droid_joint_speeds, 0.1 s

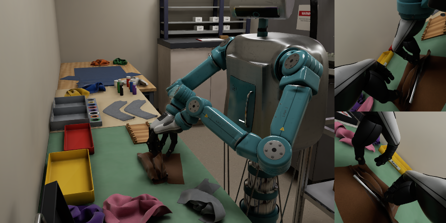R joints 53 21 -72 113 16 -93 71, 450 -32 68, 3 0 -100, 100 8 3, 0, tips 14 43 125, 21 50 125, 5 47 126. L joints 40 31 -50 119 26 -73 31, 469 72 96, 12 -7 -99, -86 50 -14, 30, tips 15 -24 124, 21 -70 125, 4 -69 125. Torso joints 340. Base. Camera 749 1102 589, -27 -91 -31, -96 28 0

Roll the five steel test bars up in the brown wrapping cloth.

[0.04, 0.02, -0.02, 0.11, -0.17, -0.03, 0.03, 1.00, 0.000, 0.000, 0.000, 0.000, 0.000, 0.000, 0.000, 0.000, 0.000, 0.06, 0.01, 0.04, 0.02, 0.07, -0.06, -0.01, 0.68, 0.000, 0.000, 0.000, 0.000, 0.000, 0.000, 0.000, 0.000, 0.000, 0.000, 0.000, 0.000, 0.00]
